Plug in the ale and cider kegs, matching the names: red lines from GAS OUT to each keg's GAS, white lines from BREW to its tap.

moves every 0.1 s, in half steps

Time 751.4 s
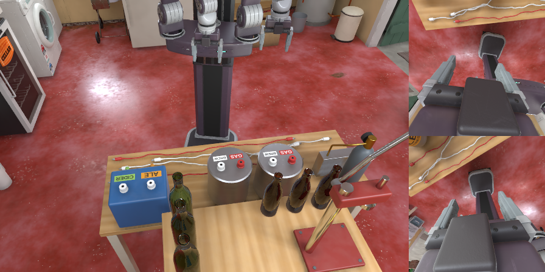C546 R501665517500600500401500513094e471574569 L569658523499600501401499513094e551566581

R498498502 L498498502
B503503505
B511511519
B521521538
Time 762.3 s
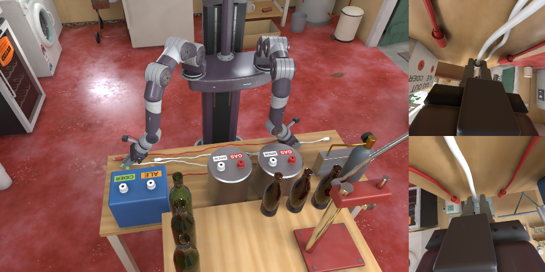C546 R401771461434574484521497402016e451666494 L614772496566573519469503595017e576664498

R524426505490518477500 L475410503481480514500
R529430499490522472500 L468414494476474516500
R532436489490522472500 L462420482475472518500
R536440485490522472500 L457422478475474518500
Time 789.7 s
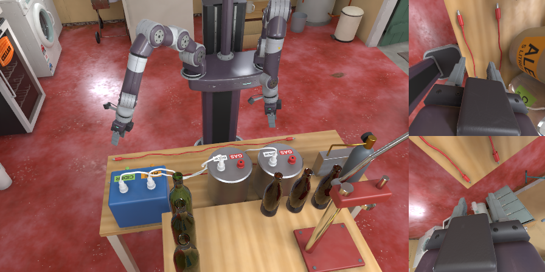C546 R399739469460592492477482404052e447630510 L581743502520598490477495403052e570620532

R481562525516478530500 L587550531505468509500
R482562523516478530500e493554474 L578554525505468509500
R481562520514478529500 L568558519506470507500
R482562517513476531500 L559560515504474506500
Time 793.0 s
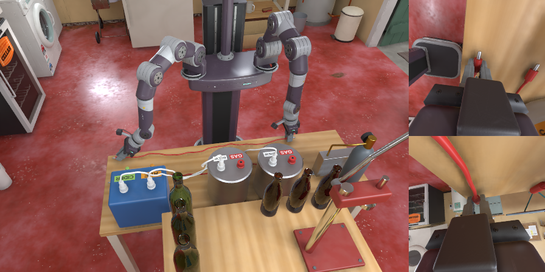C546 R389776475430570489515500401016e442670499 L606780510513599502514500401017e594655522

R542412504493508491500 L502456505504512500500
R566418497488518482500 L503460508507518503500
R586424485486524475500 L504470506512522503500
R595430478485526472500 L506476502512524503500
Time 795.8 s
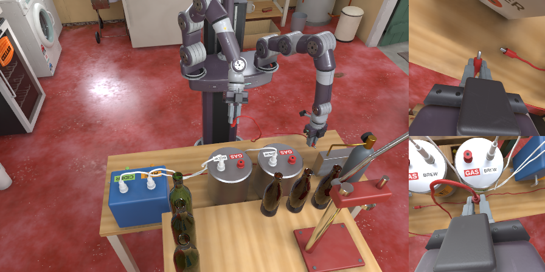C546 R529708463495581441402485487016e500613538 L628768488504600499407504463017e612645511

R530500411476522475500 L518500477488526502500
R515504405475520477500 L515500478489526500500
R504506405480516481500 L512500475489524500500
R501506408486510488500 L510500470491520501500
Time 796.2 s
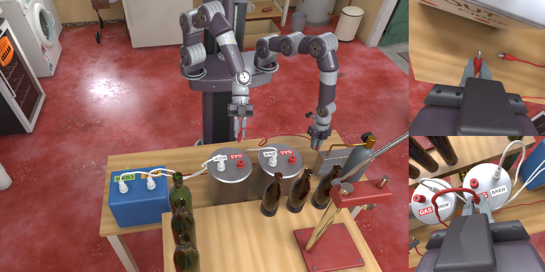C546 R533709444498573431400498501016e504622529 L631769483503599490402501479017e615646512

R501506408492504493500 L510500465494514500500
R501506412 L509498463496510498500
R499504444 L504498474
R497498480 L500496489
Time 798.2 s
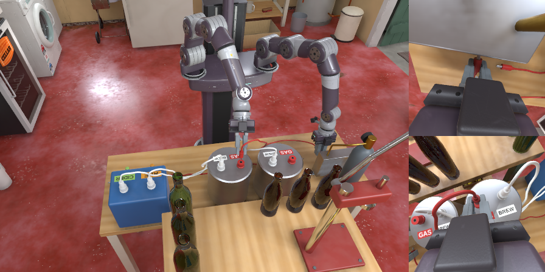C546 R534715428499571429400500502016e507631516 L635770474502599488401501485017e616651510

L506502496
hold
R496498505
hold
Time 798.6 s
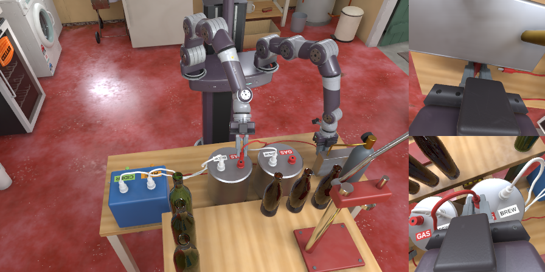C546 R534716428499570429400500502016e508632516 L636771474503599488401501485017e616652510

hold
hold
hold
R497496503
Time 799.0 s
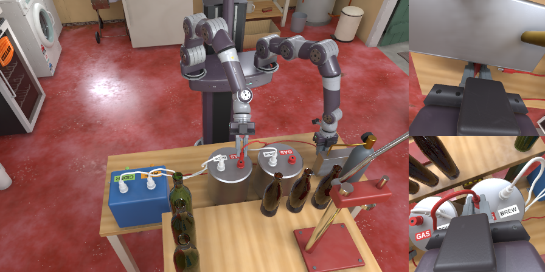C546 R534716428499570429400500502016e508632516 L636771474503599488401501485017e616652510

hold
hold
hold
R499502502 L499498497
R499506502 L499498493
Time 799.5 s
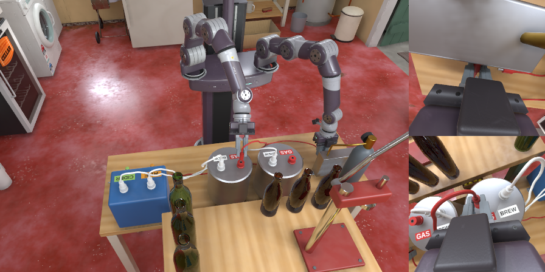C546 R534716428499570429400500502016e508632516 L636771473503599488401501485017e616652510

R497512501 L501498487
R497516501 L502496486
R497510501 L500496489
hold
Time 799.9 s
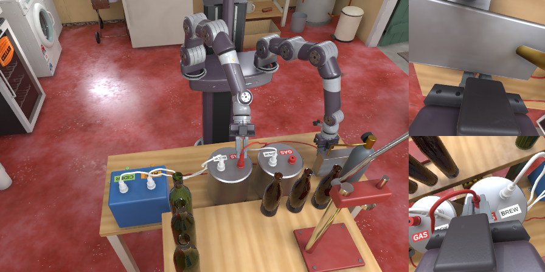C546 R534719428499570429400500502016e508634515 L636771471502599489401501485017e616654509

R497504501
hold
R497504501 L500494496
R497512501 L500494489
R497522501 L501494481
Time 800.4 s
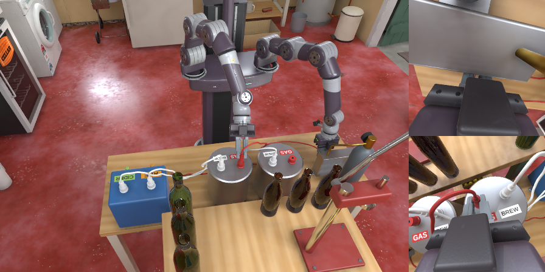C546 R534719428499570428400500502016e508635515 L636771471502599489401501485017e616654509

R497528501 L501496477
R497528503 L501496477
R497528503 L502496479
R497518501
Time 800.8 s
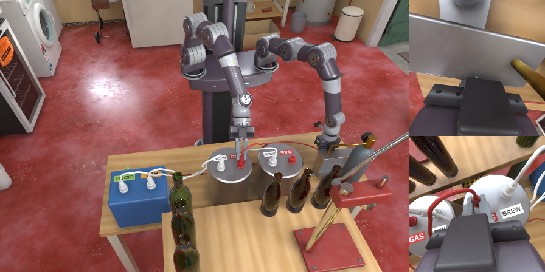C546 R534721428499568427400500502016e508637515 L636771468502599490401500485017e615656508

R497508501 L500496496
R497498501 L498496506
R497494501 L497496507
hold
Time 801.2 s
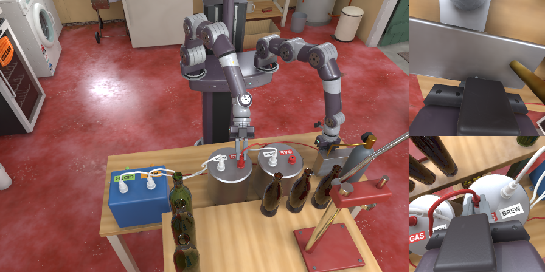C546 R534721428499571429400500502016e508636515 L637772468503599488401501485017e615655508

hold
R497494501498500499520 L495496507500500500519
hold
hold
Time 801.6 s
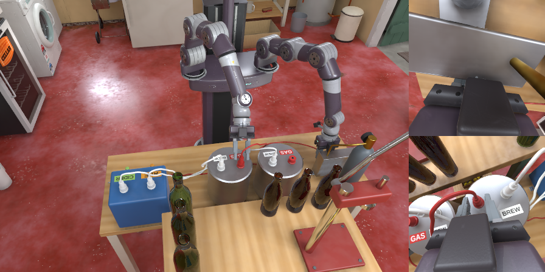C546 R534721427499570429400501502036e508636515 L636771469503599488401501485036e615654508

L499498502
R497494507 L499494502
R499468534 L498476506500496500500
R499440562501498503500 L496454509502492501500
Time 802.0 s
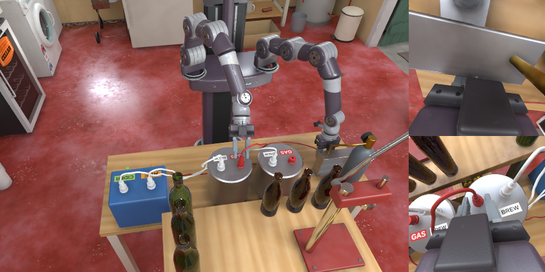C546 R534719430499570429400500502036e507633518 L636770469503599488401501484036e615653509

R497434576509492510500 L495448513502488501500
R495446576517484518500 L494456510502484501500
R492464572521480522500 L493468508504480502500
R490478572525480523500 L491476505504476502500
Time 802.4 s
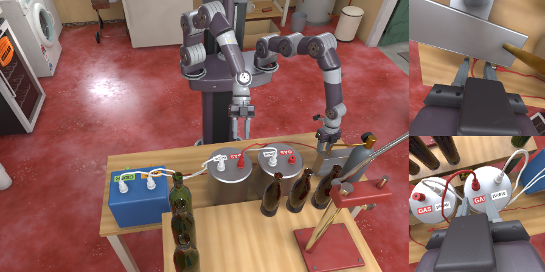C546 R533707445498576435401490492036e504620527 L635761471503599490404500473036e613646511

R487488575525480523500 L487482506504474502500
R486494578525478523500 L481484505504474502500
R483498579525478523500 L479486504504474502500
R479502578525478523500 L479488504504476502500
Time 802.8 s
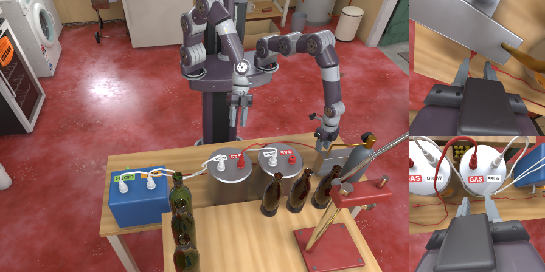C546 R531706461494585447406477474036e502613534 L632758471504600493410500456036e611643511

R470510574523478522500 L477492504502476501500
R460516566524478521500 L477494504503474499503
R449524553526478521500 L476496505503474499500
R438532535526476521503 L474496505503474499504
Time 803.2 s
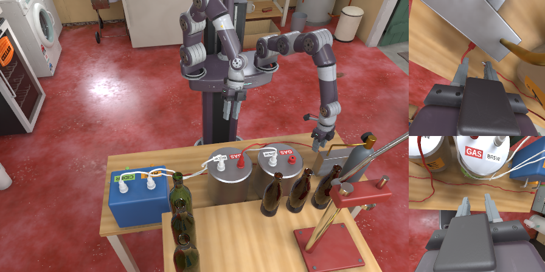C546 R523709474487591460416469456036e500610537 L628757472505600496420502440039e607642511

R433540516524476521500 L475496503503474499500
R430542502524476521513 L475496503503474499509
R429542493523478522500 L475496503503476499500
R430542487521476522500 L477496504501474498500
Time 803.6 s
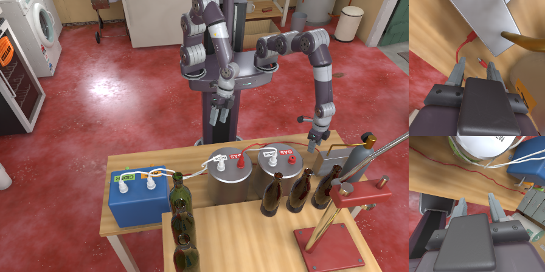C546 R510718474479594473430467436052e499612530 L623756472506600499433504426052e604641510

R430542487522476520500 L477496504500474500500
R429542484520476519500 L476498505500474500500
R429542484520476521500 L474500505501476498500
R429542484520474521500 L475500503499476497500
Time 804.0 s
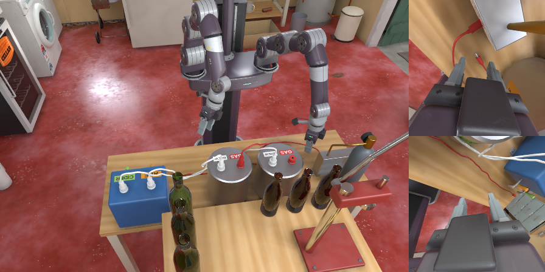C546 R495727471470594484448469421052e498617519 L618756473507600501448505415052e601640509

R430544482520474521500 L477500504499474497500
R430544482517474522500 L477502504499474497500
R430544482517474522500 L479504504499474497500
R430544482517474522500 L480508503498474499500
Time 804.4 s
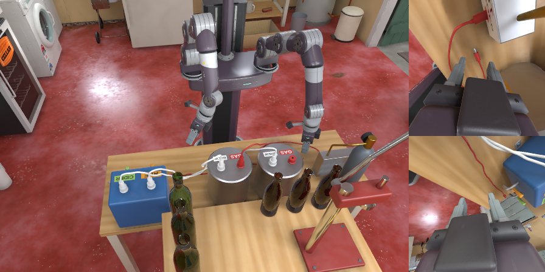C546 R481736467459590490468475409052e496625508 L614757473509600502465505407052e597640508

R430546480516474524500 L481510503496476498500
R434548477516472524500 L484514502497476497500
R439552475516472524500 L486516503497474497500
R442554472516474524500 L488518504496474498500
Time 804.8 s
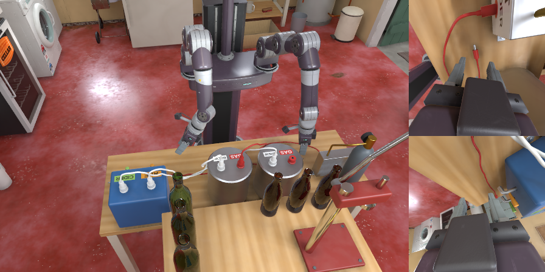C546 R467747462446584493489485402052e493637498 L610760474511599502482504402052e595641506

R450556469514474525500 L492518503496474498500
R454558469512474524500 L497520501496476498500
R461558469513476522500 L499524502496478498500
R463558468513478522500 L499530502496480500500
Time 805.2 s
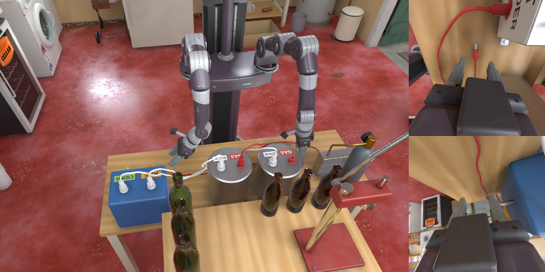C546 R457759456434575492508496400052e492653489 L610765474512599502500502400052e595645504

R466558467507484516500 L499536502496484500500
R469556470501492507500 L499536502498488499500
R480534481 L500522500
hold
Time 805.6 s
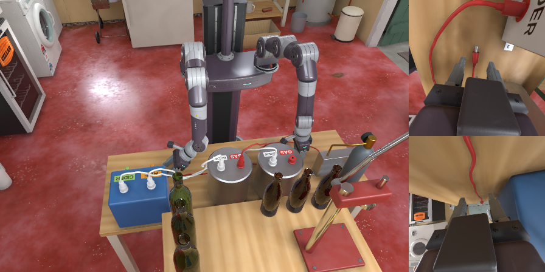C546 R451770450430571490514501401052e489666485 L609772474512599501509500400052e595650502

hold
hold
hold
R500500500
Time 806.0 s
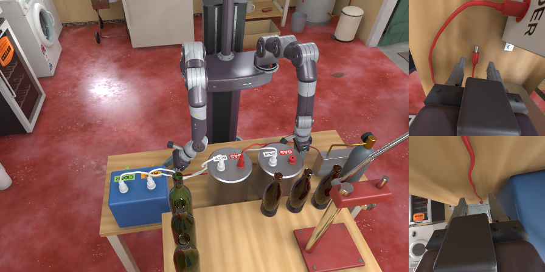C546 R451770450430571489515500401052e489666485 L610772474512599501509500400052e595650502

L498508504500496500475
L499524508500490500500
L499536508500488500500
L500538506
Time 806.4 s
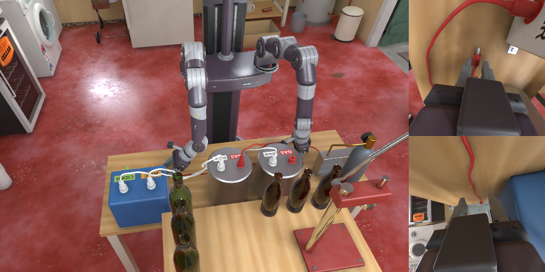C546 R451770449430571489515500401052e489666485 L609776475512599502515500401027e596654501

L499532502
L500524500498498499500
L499516502
hold
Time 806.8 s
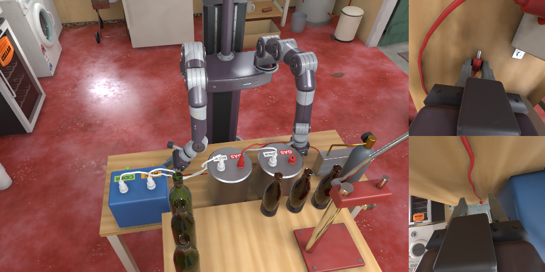C546 R451770449430571489515500401052e489666485 L609782475512599502516500401027e596659499

hold
L499504502500500500474
hold
hold
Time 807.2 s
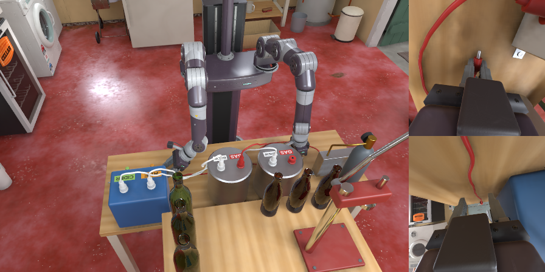C546 R451770450430571489515500401052e489667485 L609782475512599502516500401017e596659499

hold
hold
hold
L511476505
L525452508
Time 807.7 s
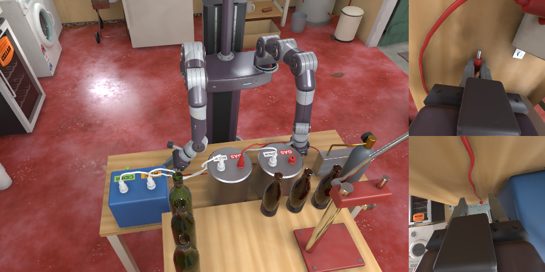C546 R451770449430571489515500401052e489667485 L610780475512599502516500401016e596658500

L547450512
L565468520
L582486522
L592496524
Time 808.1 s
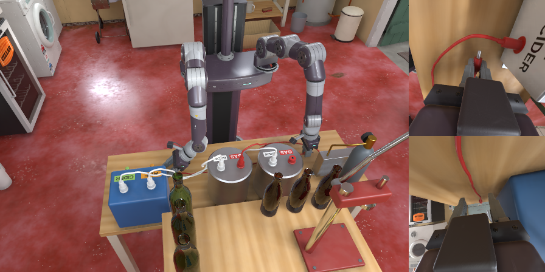C546 R451770449430571489515500401052e489666485 L622773478512599502516500401016e605652505

L593498525
L596498524
L593498525
L601498528
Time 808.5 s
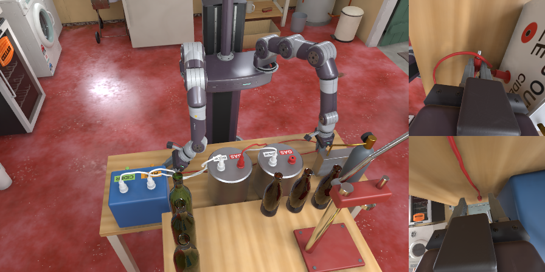C546 R450770449430571490515500401052e489666485 L638774482510599501512500401017e616654509

L503500503500500500500 B500500500
L494502500500498500500 B500500501
hold
L514500503499492497500
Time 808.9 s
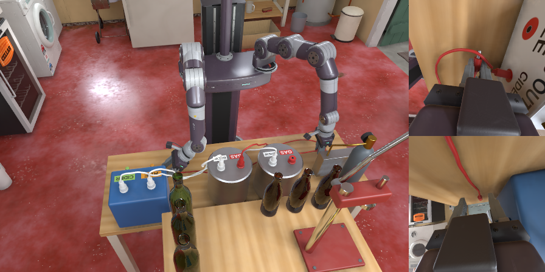C546 R450770449430571489515500401052e489666485 L637774482509600501508500400017e616654509

hold
L517498505
L517498505
L516498504
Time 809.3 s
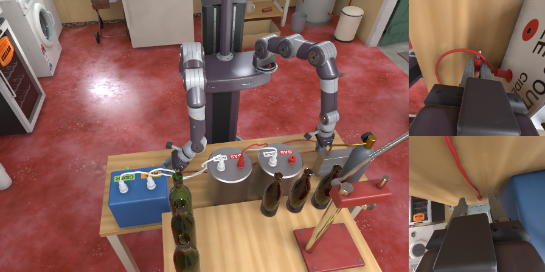C546 R450770449430571490515500401052e489666485 L637774482508600501509500400017e616654510

L514498503
L512498503
hold
L513498501
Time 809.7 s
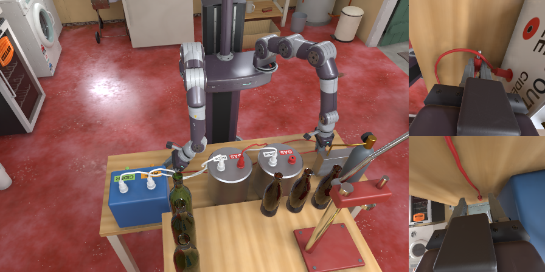C546 R450770449430571490515500401052e489666485 L636774482509600501509500400017e616654509

L511498500
L510500502
L510500502
L508498501
